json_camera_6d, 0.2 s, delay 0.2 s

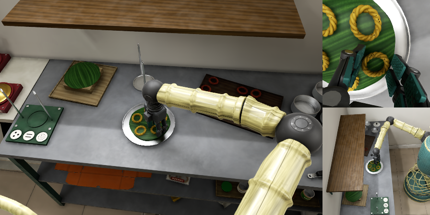R -19 85 1105, 3 62 78, 65 58 -49, 50. Base. Camera 958, -4 -62 -78
{"arm": {"position": [-0.019, 0.085, 1.105], "rotation": [0.760, -0.526, 0.382, 0.649, 0.583, -0.489], "gripper": 0.050}, "base": [0.000, 0.000, 0.000]}

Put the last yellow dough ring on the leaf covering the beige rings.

{"arm": {"position": [-0.018, 0.088, 1.109], "rotation": [0.760, -0.525, 0.382, 0.649, 0.583, -0.488], "gripper": 0.064}, "base": [0.000, 0.000, 0.000]}
